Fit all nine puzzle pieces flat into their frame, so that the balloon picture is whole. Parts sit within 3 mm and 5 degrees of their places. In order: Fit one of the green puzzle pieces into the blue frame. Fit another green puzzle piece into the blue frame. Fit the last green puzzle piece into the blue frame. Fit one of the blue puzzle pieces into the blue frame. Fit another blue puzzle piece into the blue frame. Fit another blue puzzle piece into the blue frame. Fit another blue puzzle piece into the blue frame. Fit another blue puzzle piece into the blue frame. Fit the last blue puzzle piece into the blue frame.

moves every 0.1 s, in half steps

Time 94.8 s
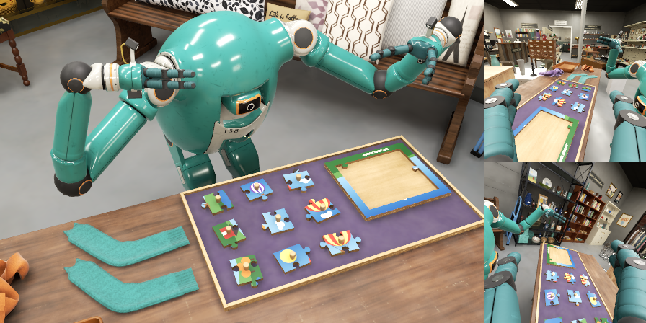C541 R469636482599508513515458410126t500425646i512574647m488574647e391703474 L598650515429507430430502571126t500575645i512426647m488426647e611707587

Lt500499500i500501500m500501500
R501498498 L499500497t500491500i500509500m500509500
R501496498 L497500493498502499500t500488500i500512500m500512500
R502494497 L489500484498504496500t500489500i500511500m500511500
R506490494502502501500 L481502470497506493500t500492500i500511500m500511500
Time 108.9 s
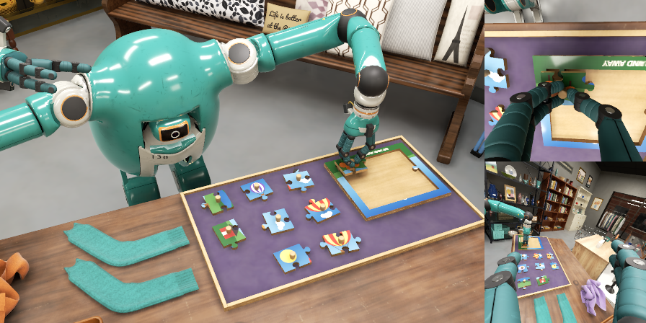C541 R421609439598513487493464407126t500425646i512574647m488574647e326666452 L572703490495600498595506530002t500510646i512490647m488491647e575646565

L507508503
L504508502
L500510500
L500510500
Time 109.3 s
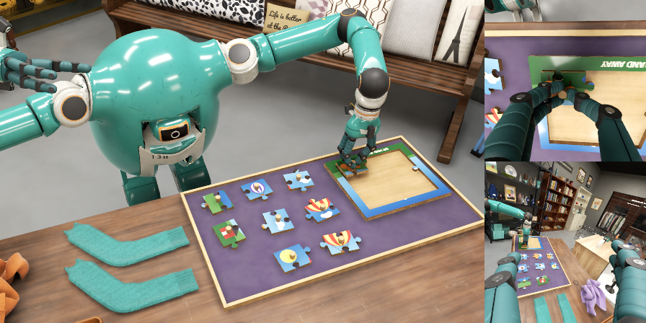C541 R421609439598513487493464407126t500425646i512574647m488574647e326666452 L573705490495600498595505530002t500510646i512490647m488491647e575646566

L500510500
L500510500
L500510500
L498510499
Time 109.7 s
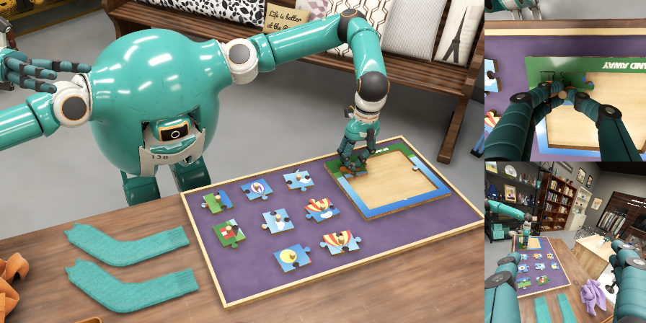C541 R421609439598513487493464407126t500425646i512574647m488574647e326666452 L573707490495600498595505530002t500510646i512490647m488491647e575646566

L498506499500502500500
L500500500
L500500500500500500500m500503499
Lt500496498
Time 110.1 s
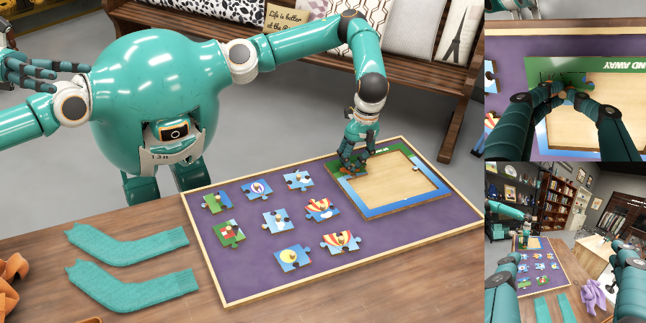C541 R421609439598513487493464407126t500425646i512574647m488574647e326666452 L573708490495600498595505530002t500510646i512490647m488491647e575647566

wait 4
Lt500497499i500503499m500502499
Lt500503499i500497499m500496499
Lt500510500i500491499m500490500
Lt500512500i500490499m500488500
Li500491500
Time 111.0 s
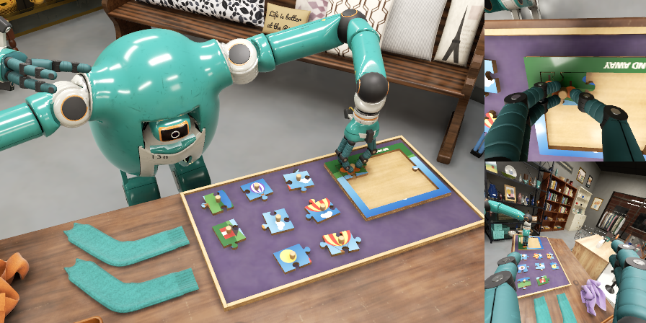C541 R421609439598513487493464407126t500425646i512574647m488574647e326666452 L573708490495600498595505530017t500517645i512484646m488484646e575646566

hold
Lt500503500
hold
L500496500t500502500
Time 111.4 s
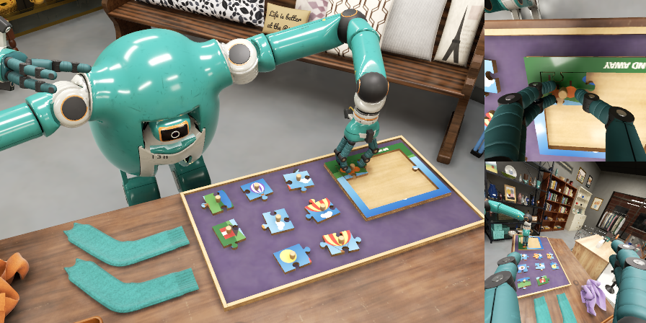C541 R421609439598513487493464407126t500425646i512574647m488574647e326666452 L573708490495600498595505530027t500523645i512479646m488479646e575646566

L500488500
L496476498497502492500t500499500
L486466496492504479500
L466462492488508467500
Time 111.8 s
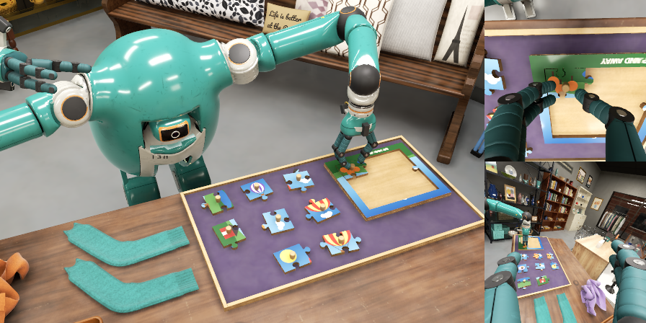C541 R421609439598513487493464407126t500425646i512574647m488574647e326666452 L571703490502600496596499528027t500523645i512479646m488479646e574645567

L437462484484516461500
L408468476485526463500
L384478465488536473500
L371490460493540486500
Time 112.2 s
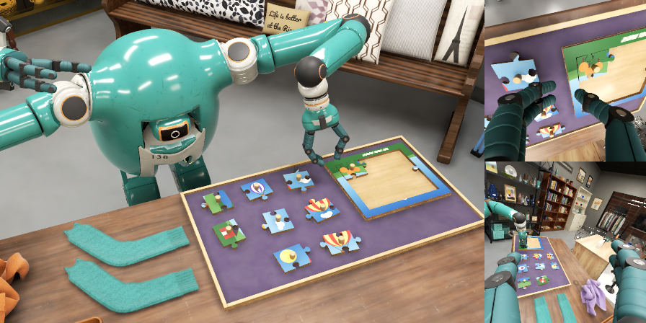C541 R421609439598513487493464407126t500425646i512574647m488574647e326666452 L550696483526595481597475508026t500522645i512479646m488479646e576647559

L368496458498540499500e507536379
L368500458502542505500e494530369
L367500460504542506500e479528362
L367502460503542503500e462524357
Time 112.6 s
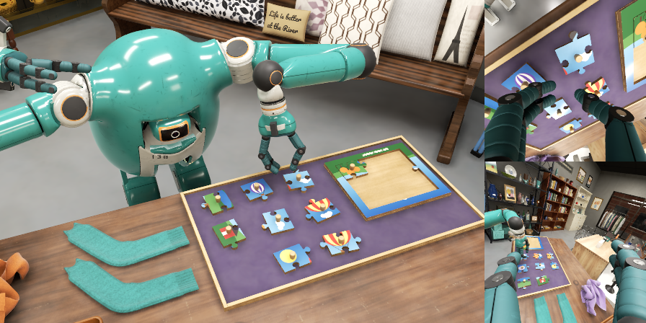C541 R421609439598513487493464407126t500425646i512574647m488574647e326666452 L521696474517595475595477478026t500522645i512479646m488479646e574654531

L368500458499542502500e445502365
L370504459507540505500e439486380
L374508459519540511500
L392514462530534515500
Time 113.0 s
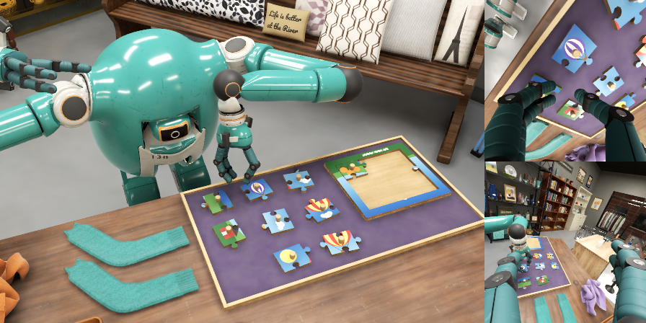C541 R421609439598513487493464407126t500425646i512574647m488574647e326666452 L496697466507597478586483453026t500522645i512479646m488479646e561654503

L419520470537526516500
L450524480534516512500
L476524490523508508500
L491520496511502505500
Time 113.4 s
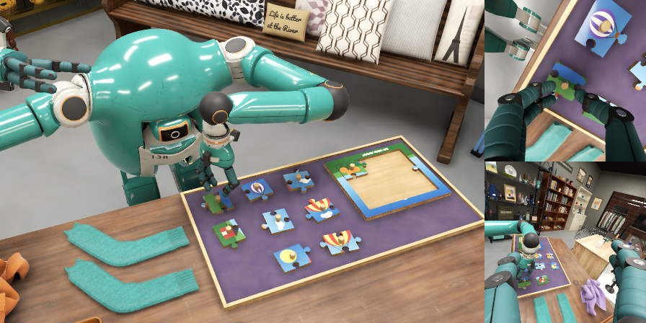C541 R421609439598513487493464407126t500425646i512574647m488574647e326666452 L483702462497600502580504440026t500522645i512479646m488479646e551660492

L498514499
L500510500502500501500
hold
hold
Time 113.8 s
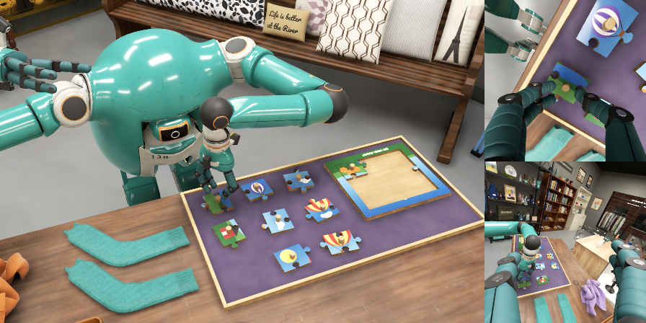C541 R421609439598513487493464407126t500425646i512574647m488574647e326666452 L483704462496600504579505440026t500522645i512479646m488479646e551661492

hold
L503508499t500495500i500505500m500505500
L503516497
L503522497
L501524498t500495500i500505500m500505500
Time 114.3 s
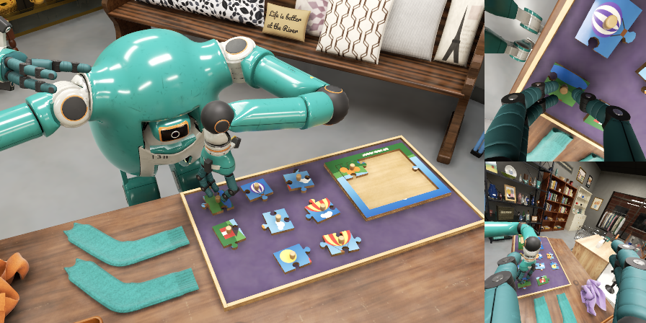C541 R421609439598513487493464407126t500425646i512574647m488574647e326666452 L484707462496600504580505440018t500518645i512483646m488483646e551663492

L500518500i500505500m500505500
L500510500t500495500m500505500
L500504500t500495500i500505500m500505500
Lt500495500i500505500m500505500
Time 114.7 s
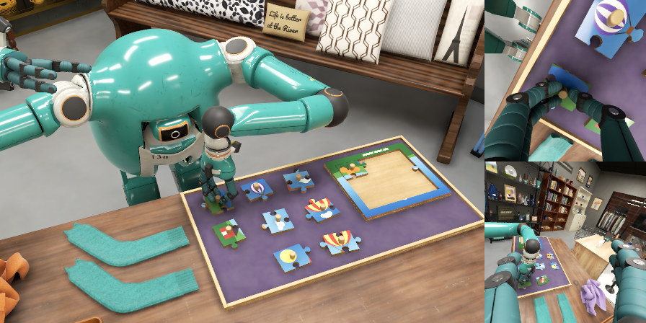C541 R421609439598513487493464407126t500425646i512574647m488574647e326666452 L484710462496600504580505440007t500512645i512488647m488488647e551665492

Lt500495500i500505500m500505500
Lt500501500i500501500m500502500
Lt500497499i500502499m500502499
L500500500t500495497i500503498m500503498
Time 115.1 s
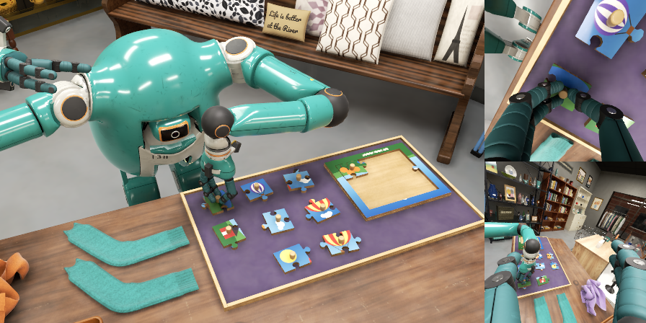C541 R421609439598513487493464407126t500425646i512574647m488574647e326666452 L484709462496600503580505440004t500511646i512490647m488491647e551664492

L500490500498500499500i500504498
L502478501496500500500
L507464505485498495500
L516454509473494493500t500496499
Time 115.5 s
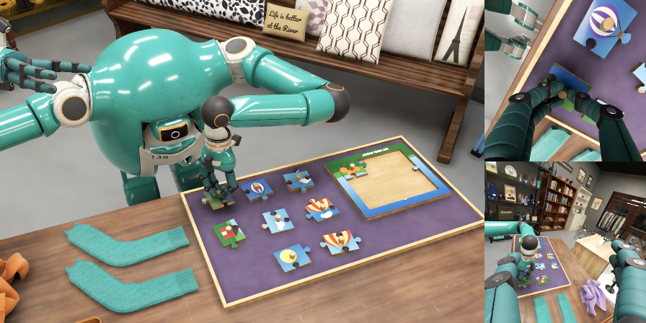C541 R421609439598513487493464407126t500425646i512574647m488574647e326666452 L485704462498600495580499440002t500510645i512490647m488491646e552662493

L539450517465484489500
L565454526462472488500
L593468536469460491500
L619482543480452496500
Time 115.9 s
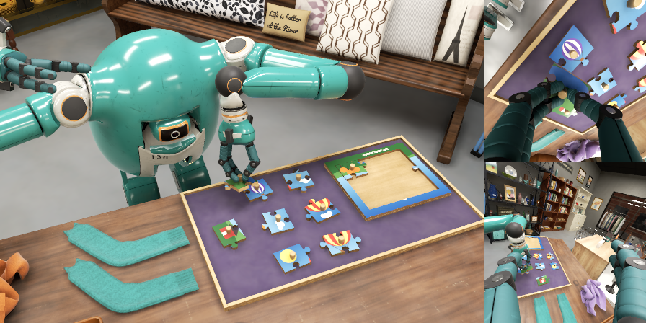C541 R421609439598513487493464407126t500425646i512574647m488574647e326666452 L501695468510596472591480463002t500510645i512490647m488491646e562654505

L633492545494446499500e569482632
L637498546501444503500e557480645
L637500546498442504500e540478650
L641502548497442501500
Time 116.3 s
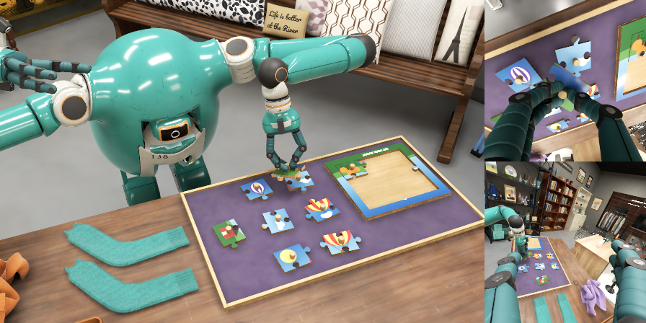C541 R421609439598513487493464407126t500425646i512574647m488574647e326666452 L531695478519595476598481505002t500510645i512490647m488491646e575650536

L641500546494442498500
L640498545493444497500
L640500545494444499500
L638502544497444503500
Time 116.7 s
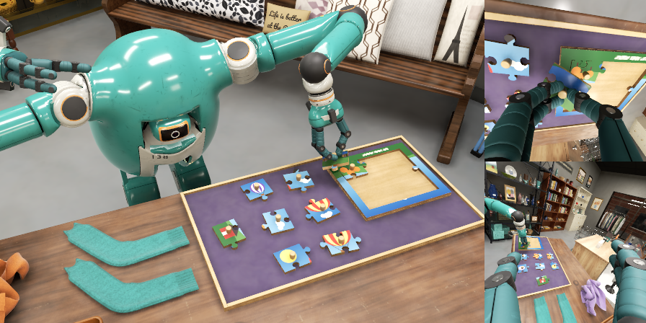C541 R421609439598513487493464407126t500425646i512574647m488574647e326666452 L562695488528594482587482545002t500510645i512490647m488491646e574643565

L632506542502446516500
L623514538504452530500
L597520529507464538500
L569526521509474541500
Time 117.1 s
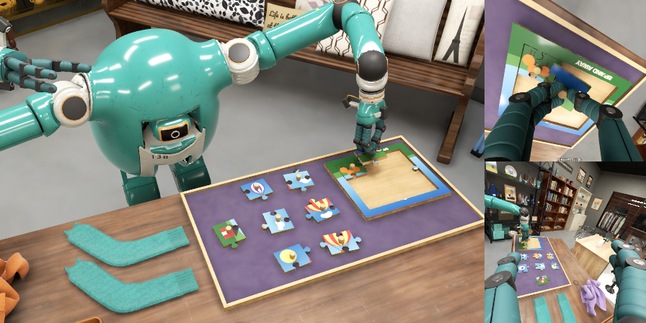C541 R421609439598513487493464407126t500425646i512574647m488574647e326666452 L585698495510599493571498570002t500510645i512490647m488491646e571640574

L539526510505484533500
L516526503505494519500
L504520502503498508500
L500514500
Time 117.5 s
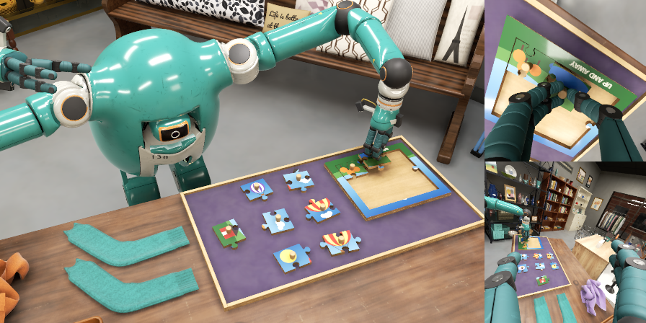C541 R421609439598513487493464407126t500425646i512574647m488574647e326666452 L588703496496600496567505574002t500510645i512490647m488491646e572643571

L498506499
hold
hold
hold
L502502501500498500500
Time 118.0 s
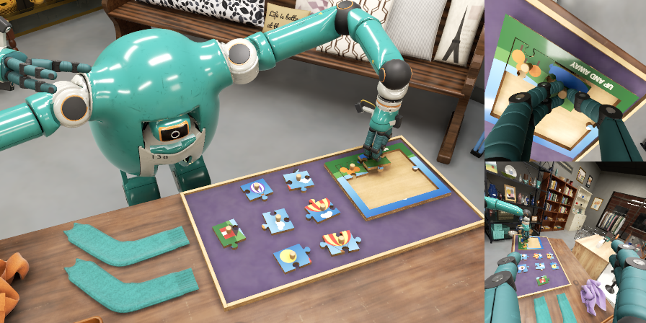C541 R421609439598513487493464407126t500425646i512574647m488574647e326666452 L588704496497600496567505574002t500510645i512490647m488491646e573643571

L502506501500494500500
L502510501500494500500
L502512501
L500510500
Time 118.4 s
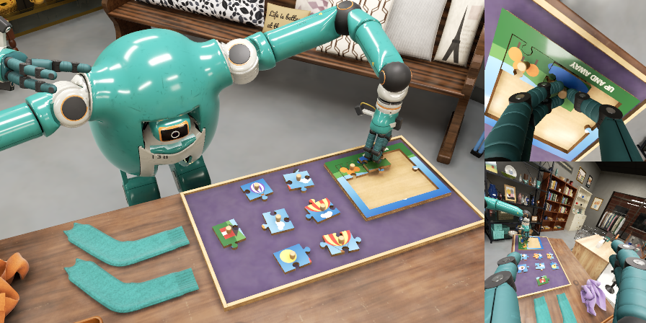C541 R421609439598513487493464407126t500425646i512574647m488574647e326666452 L588706497497600496565505576002t500510645i512490647m488491646e573643571

L499510502
L500510500
L500510500
hold
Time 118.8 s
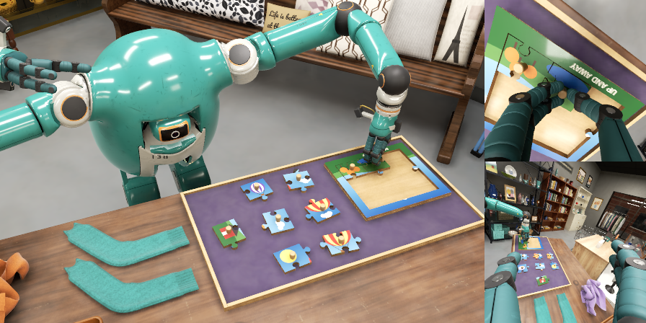C541 R421609439598513487493464407126t500425646i512574647m488574647e326666452 L588708497497600496565505576002t500510645i512490646m488491646e573643571

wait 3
Lt500498499i500502499m500501500
Lt500501500i500501500m500501500
Lt500502500i500498500m500498500
Lt500503500i500497500m500497500
Lt500504500i500496500m500495500
Lt500508500i500492500m500491500
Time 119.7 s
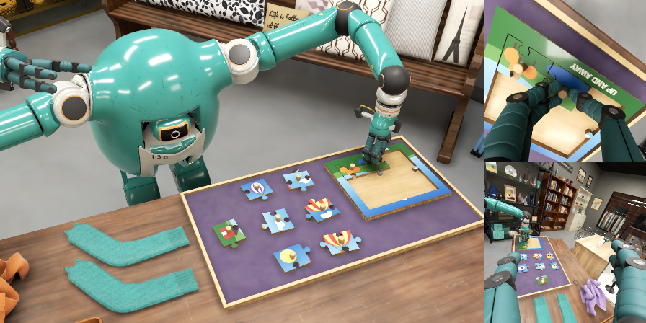C541 R421609439598513487493464407126t500425646i512574647m488574647e326666452 L588708497497600496565505576010t500514645i512486647m488488646e573643571

Lt500509500i500491500m500490500
Li500494500m500493500
Lt500506500
Li500499500
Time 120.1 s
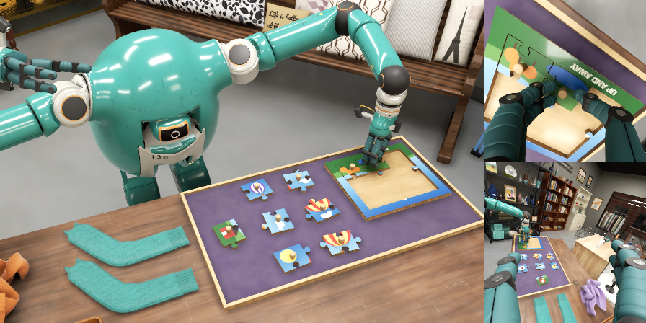C541 R421609439598513487493464407126t500425646i512574647m488574647e326666452 L588708497497600496565505576025t500522645i512480647m488480646e573643571

L500496500
L500488500
L496476498497500492500t500499500
L491466496494500478500
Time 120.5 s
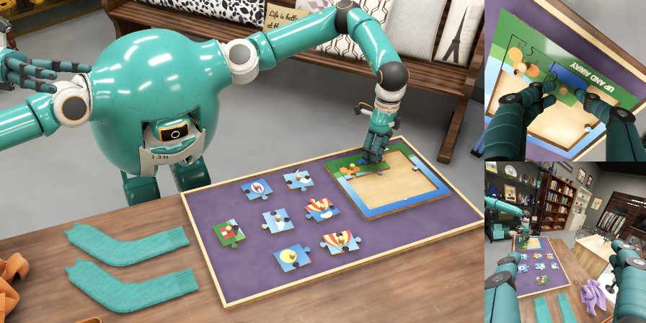C541 R421609439598513487493464407126t500425646i512574647m488574647e326666452 L588705497499600495565504576027t500524645i512479647m488479646e572642572

L476460490492504464500
L457462479490510457500t500499500
L433470462490518458500
L411480448489526469500
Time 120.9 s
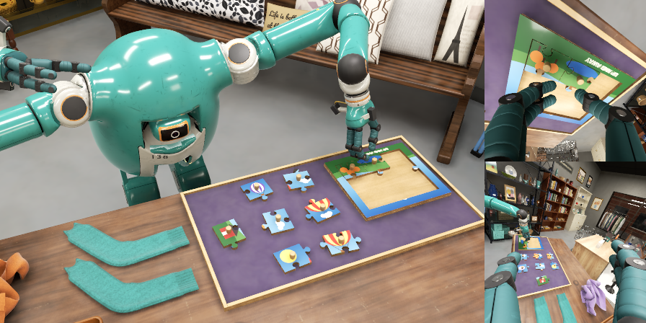C541 R421609439598513487493464407126t500425646i512574647m488574647e326666452 L577697490529594486571488570026t500522645i512479647m488479646e571640573

L396490438493530482500e524528434
L386496431496532494500
L381498427498534499500
L381500427499536502500
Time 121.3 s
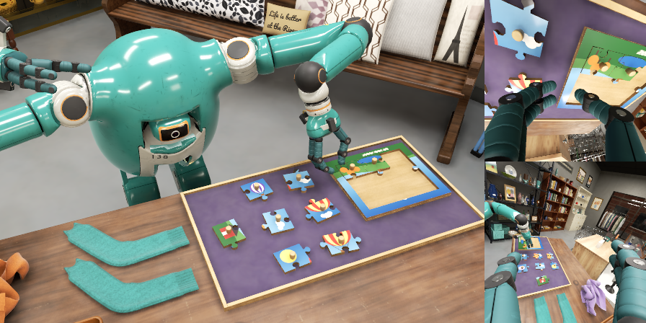C541 R421609439598513487493464407126t500425646i512574647m488574647e326666452 L556696477530592477583486554026t500522645i512479647m488479646e576648555

L379498426499536502500e499530376
L380500429497534501500
L382500429497534501500
L383500428497534501500
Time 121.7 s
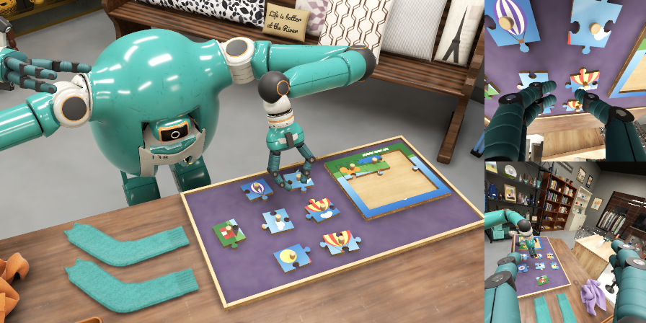C541 R421609439598513487493464407126t500425646i512574647m488574647e326666452 L527696459521592468595488528026t500522645i512479647m488479646e573654527

L381500427498534499500
L381500427500536500500e438508386
L389502430510534507500
L401508436525528513500
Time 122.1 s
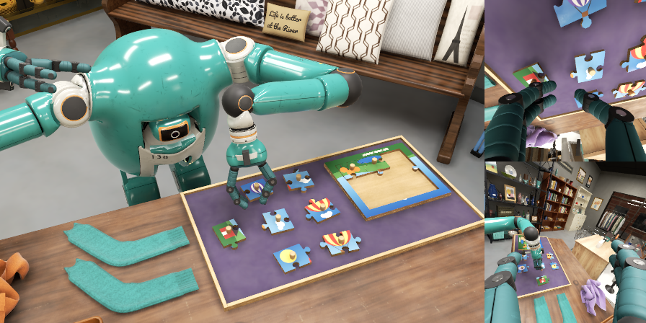C541 R421609439598513487493464407126t500425646i512574647m488574647e326666452 L502696444511594469599490503026t500522645i512479647m488479646e560657502

L421516446536522518500
L443520460542518518500
L467522475539512517500
L484522487526504511500
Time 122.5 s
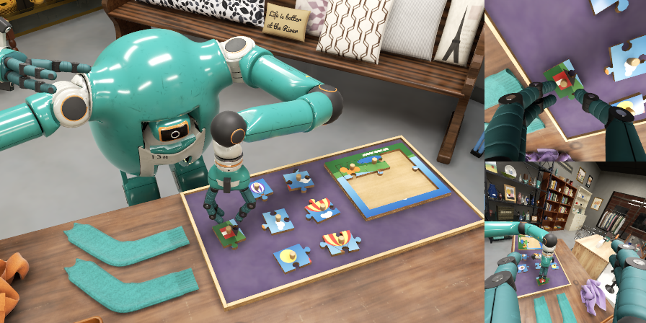C541 R421609439598513487493464407126t500425646i512574647m488574647e326666452 L491701437496600496599503491026t500522645i512479647m488479646e547660489

L495520496515500506500
L500514500
L501510498
hold
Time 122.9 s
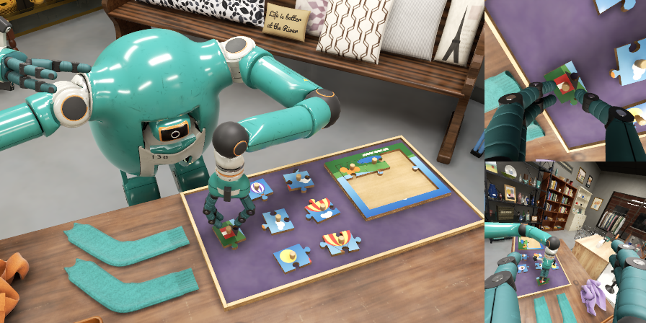C541 R421609439598513487493464407126t500425646i512574647m488574647e326666452 L491704437495600501599505491026t500522645i512479647m488479646e545662487

L500500500
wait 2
L503510499t500495500i500505500m500504500
L504520500
L504524502i500505500m500504500
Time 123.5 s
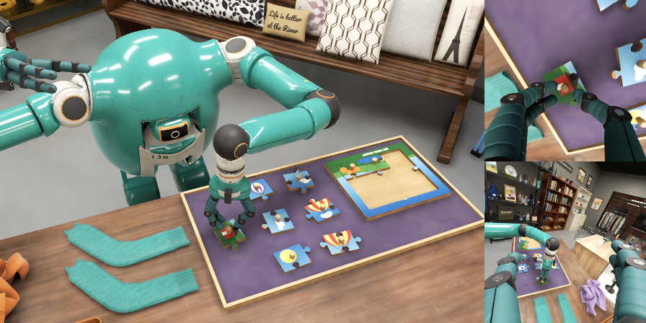C541 R421609439598513487493464407126t500425646i512574647m488574647e326666452 L491705437495600500599505491020t500519645i512482647m488482646e546663488

L502524501t500495500i500505500m500505500
L500520500i500505500
L500512500t500495500i500505500m500505500
Lt500495500i500505500m500505500
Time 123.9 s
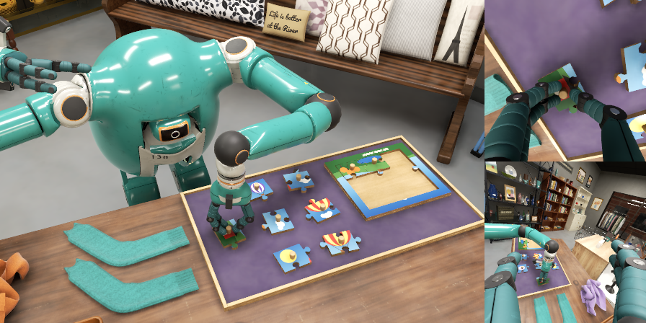C541 R421609439598513487493464407126t500425646i512574647m488574647e326666452 L491709437495600500599505491010t500514645i512487647m488487646e546665488

Lt500495500i500505500m500505500
Lt500495500i500505500m500505500
Lt500501500i500506500m500499500
Lt500497499i500502499m500502499
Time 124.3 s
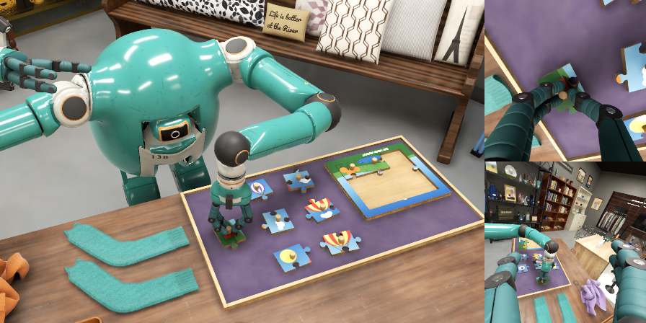C541 R421609439598513487493464407126t500425646i512574647m488574647e326666452 L491709437495600500599505491004t500512646i512492648m488489647e546665488

L500500500t500495498i500502498m500504498
L500492500t500495498i500500499m500503499
L500478500496502498500i500502499m500504499
L503462503483502493500
